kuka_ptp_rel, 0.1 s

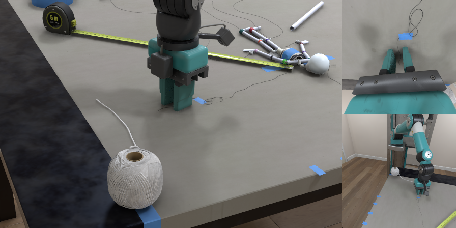R joints -31 62 80 0 38 11, 697 179 772, 0 0 -100, 34 -94 0, 20. Torso joints 653. Camera 314 -611 1237, 37 79 -49, 91 -42 2

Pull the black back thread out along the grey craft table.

PTP_REL {A1 0.02, A2 -0.06, A3 0.09, A4 -0.03, A5 -0.09, A6 -0.01}
GRIP(0.0)
